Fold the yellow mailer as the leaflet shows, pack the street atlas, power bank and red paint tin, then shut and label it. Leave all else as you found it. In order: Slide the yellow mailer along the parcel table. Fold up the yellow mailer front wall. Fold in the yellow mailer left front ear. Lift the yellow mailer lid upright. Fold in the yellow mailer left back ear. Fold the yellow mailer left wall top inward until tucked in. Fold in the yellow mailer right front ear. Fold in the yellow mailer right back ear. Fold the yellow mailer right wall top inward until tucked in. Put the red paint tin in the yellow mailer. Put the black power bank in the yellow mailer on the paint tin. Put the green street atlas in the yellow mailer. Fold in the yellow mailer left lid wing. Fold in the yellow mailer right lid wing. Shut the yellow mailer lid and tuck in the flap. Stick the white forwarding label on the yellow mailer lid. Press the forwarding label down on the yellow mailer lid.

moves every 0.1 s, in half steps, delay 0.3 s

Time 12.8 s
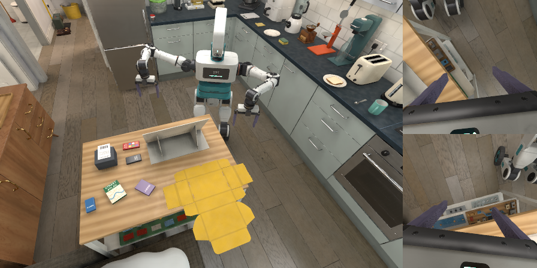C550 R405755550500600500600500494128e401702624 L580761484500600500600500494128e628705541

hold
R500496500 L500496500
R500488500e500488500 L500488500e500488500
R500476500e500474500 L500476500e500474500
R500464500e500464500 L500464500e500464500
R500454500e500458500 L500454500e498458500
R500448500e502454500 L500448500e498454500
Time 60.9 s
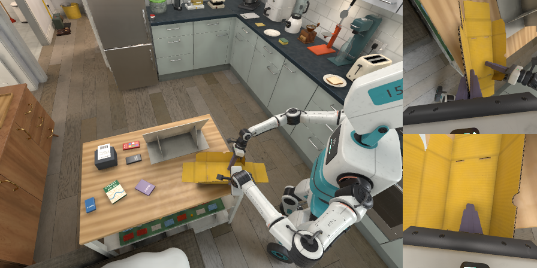C550 R554793414472587461500541591000e642713460 L547750372498593538498462593003e584676282

L494508574467500498500
L494512576467500498500
L494520576468500499500
L493526575470498500500
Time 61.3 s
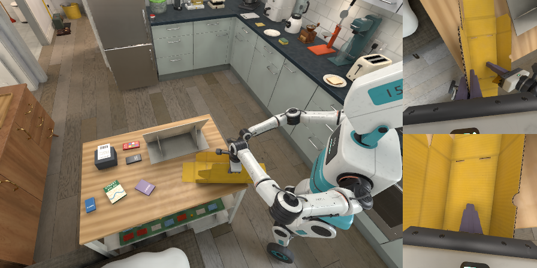C550 R554793414472587461500541591000e642713460 L547746388499600506498494600003e574667320

L493522538491498500500
L495512482520500503500
L495504441538500502500
L497504431539500501500
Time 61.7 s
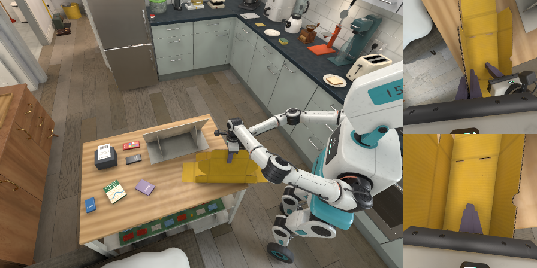C550 R554793414472587460500541591000e642713460 L547748403501598480498520598003e577670349

L498508451528498501500
L497512477513498500500
R501498497 L496520493
R497458495501496497500 L496530497
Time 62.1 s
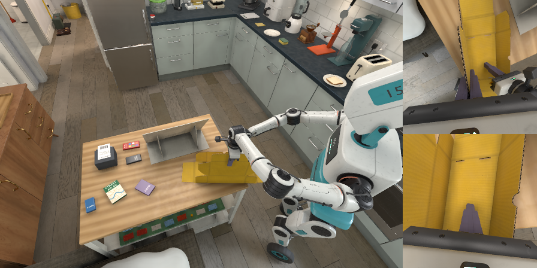C550 R554793414472587460500541591000e642713460 L547746393500600501498499600003e573667324

R503422494 L497534495
R517408498500498500500 L497534495502500499500
R538422498500498500500 L497534495
R555436493501500502500
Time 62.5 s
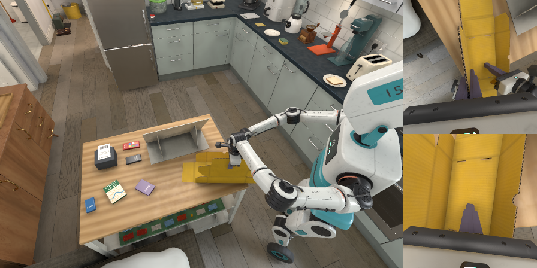C550 R554789413473588460499541591000e641711461 L547746390499600506498494600003e574668317

R570462482502502504500
R578488471502502508500
R582506462503502510500
R581512461503504510500
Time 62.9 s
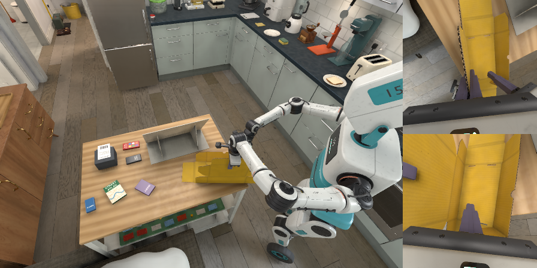C550 R562771412471588461498540592000e646700474 L547746390499600507498493600003e574668316

R581514461503504510500
R583514460502504508500
R584514461502504508500
R581514461503504510500
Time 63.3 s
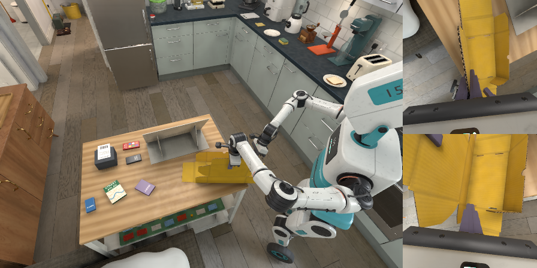C550 R580770405463586465497537593000e653697484 L547746390499600507498493600003e574668316

R557508471502504508500
R523504488e500508496
hold
hold
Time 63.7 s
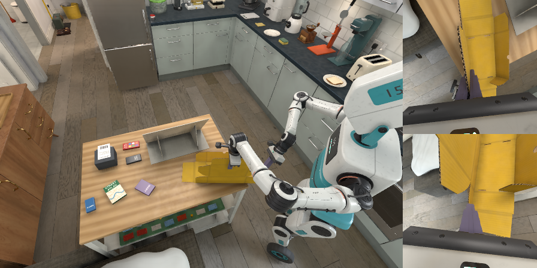C550 R601772395454583468497535594000e658705486 L547746390499600507498493600003e574668316

hold
hold
R496502500
R494502501
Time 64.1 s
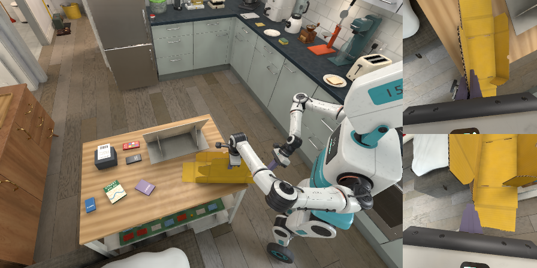C550 R602772394454583468498534594000e658704485 L547746390499600507498493600003e574668316

R494504501
hold
R496502500
hold
R495506496
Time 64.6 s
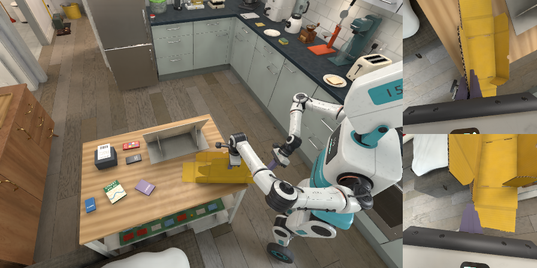C550 R601773394454583468498534594000e658704485 L547746390499600507498493600003e574668316

R492534468
R489558442
R485554442
R477538462e476524461
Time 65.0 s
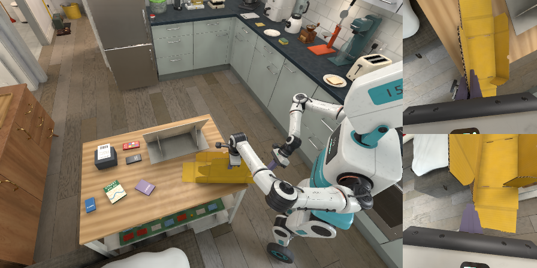C550 R601774393454583468498535594000e657705485 L547746390499600507498493600003e574668316

R457524484
R441512500
R450504509500500500500
R472502515
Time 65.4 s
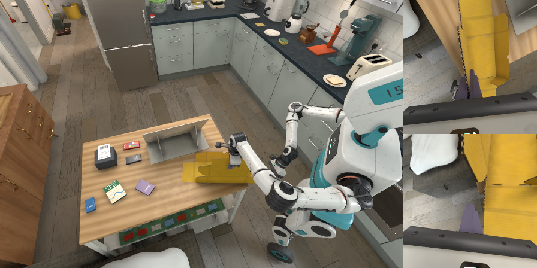C550 R597784382454583468498534594000e651713475 L547746390499600507498493600003e574668316

R494504535
R502506558e527484542
R488510575500498496500
R468512579500496491500
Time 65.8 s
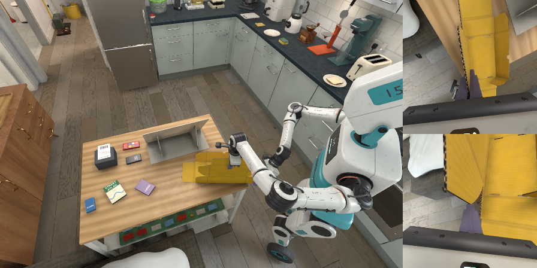C550 R589785385454583469498534594000e649712473 L547746390499600507498493600003e574668316

R440516569499496485500
R415520553496496480500
R400520522495494478500
R410504481490492478500
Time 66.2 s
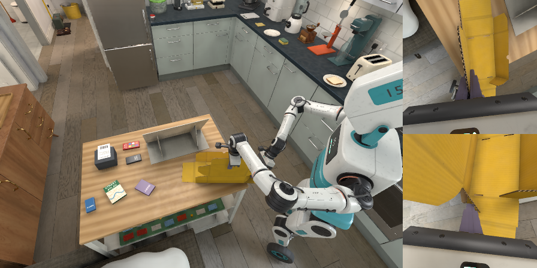C550 R586785399458584466496536593000e654707481 L546746390499600508497492600003e574668316

R431498456490494485500
R452500449489496492500
R476488486504498498500
R496470527519500501500
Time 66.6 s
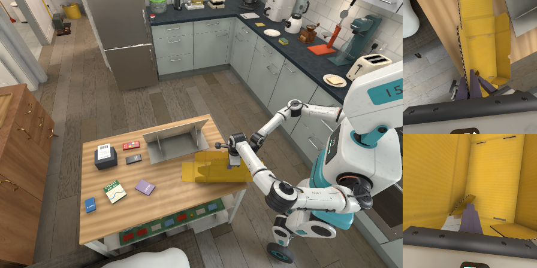C550 R566788399476588458498543590000e643707466 L546747390499600508497492600002e574668316

R510450540524500503500
R517436532517502502500
R523436522512500501500
R530448518509496500500
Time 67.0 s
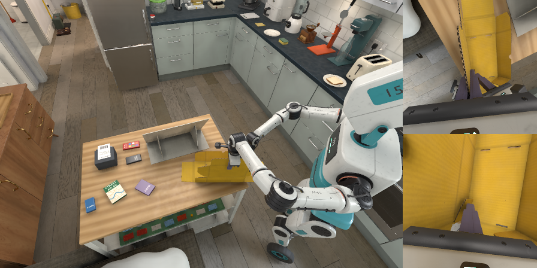C550 R564783400477591465498536593000e640703463 L546747390499600507497493600003e574668316

R549470519505492502500
R570488524504488503500
R584498525502486504500
R589502522502484504500e546478555
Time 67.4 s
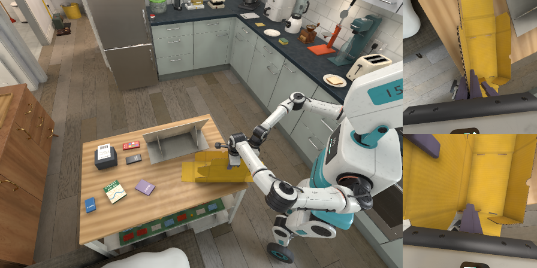C550 R573769405476593472494527596000e643690473 L546747390499600507497493600003e574668316

R591502521503482501500e548484551
R588502523503484501500e552490549
R559502516501490502500e536492533
R523502505e516496512
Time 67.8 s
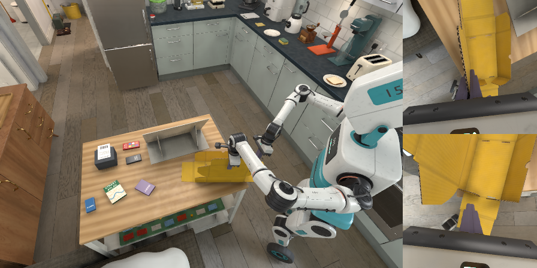C550 R592769410476593472482524595000e654686485 L546747390499600507497493600003e574668316

hold
hold
R531524506504484503500
R566546512507468508500
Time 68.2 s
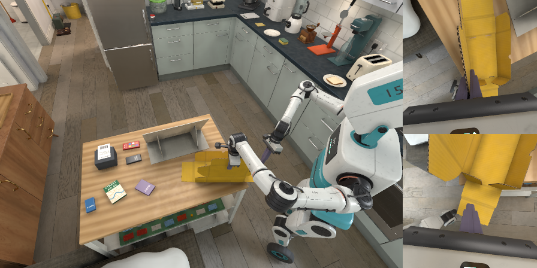C550 R600768412475593471478524595000e659685490 L546747390499600507497493600003e574668316

R578554514507464510500
R576554514507466510500
R560562511509468513500
R541572509510470518500e523540508
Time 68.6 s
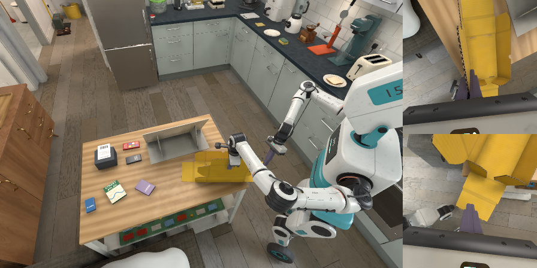C550 R610775414476593471463519591000e662687492 L546747390499600507497493600003e574668316

R520584503510472522500e514552501
R503586501508476523500
R494566501506482519500
R488540502505488513500
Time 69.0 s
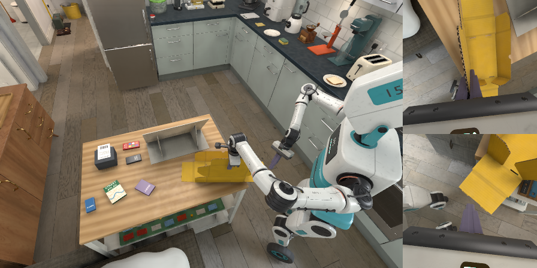C550 R622789416472592471440507580000e670694496 L546747390499600507497493600003e574668316

R478518501505488509500
R467504498506488506500
R466496500505488504500
R470486500505488504500
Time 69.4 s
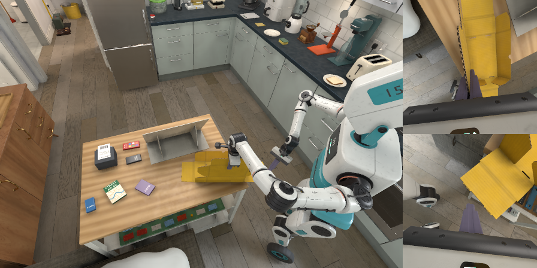C550 R620801415464589471430495572000e672705495 L546747390499600507497493600003e574668316

R479458502507484510500
R475426504509480516500e509458516
R464412508511476521500
R457412512514474522500
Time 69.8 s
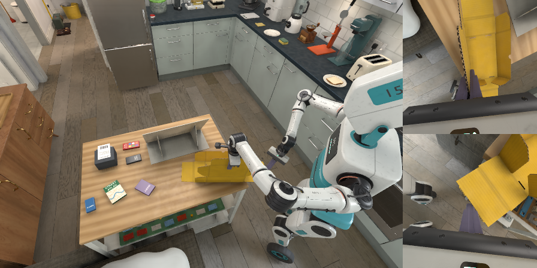C550 R615797416463588472423487562000e667700494 L546747390499600507497493600003e574668316

R447418515516474521500
R438424515515472519500e485424492 Le497514499
R431434515516472516500e477420483
R425446513518472516500e474424478
